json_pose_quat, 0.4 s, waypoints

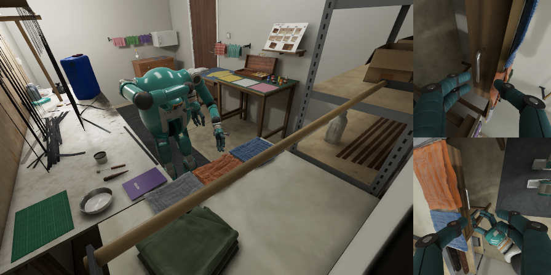R 351 94 984, 35 9 -93, -93 -6 -35, 49, tips 0 -34 146, 12 33 147, -12 33 147. L 439 202 801, 84 -35 -41, 44 2 90, 39, tips 0 29 146, 12 -28 147, -12 -28 147. Base. Camera 1284 -378 1554, -74 40 -54, 51 86 -5
{"right": {"position": [0.351, 0.094, 0.984], "rotation": [0.154, -0.723, 0.666, -0.098], "gripper": 0.049, "thumb": [0.000, -0.034, 0.146], "index": [0.012, 0.033, 0.147], "middle": [-0.012, 0.033, 0.147]}, "left": {"position": [0.439, 0.202, 0.801], "rotation": [0.477, 0.650, 0.532, 0.259], "gripper": 0.039, "thumb": [0.000, 0.029, 0.146], "index": [0.012, -0.028, 0.147], "middle": [-0.012, -0.028, 0.147]}, "base": [0.000, 0.000, 0.000]}

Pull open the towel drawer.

{"right": {"position": [0.351, 0.094, 0.983], "gripper": 0.050, "thumb": [0.000, -0.033, 0.146], "middle": [-0.012, 0.032, 0.147]}, "left": {"position": [0.476, 0.168, 0.755], "rotation": [0.555, 0.629, 0.445, 0.313], "gripper": 0.035, "thumb": [0.000, 0.026, 0.146], "index": [0.012, -0.025, 0.147], "middle": [-0.012, -0.025, 0.147]}}
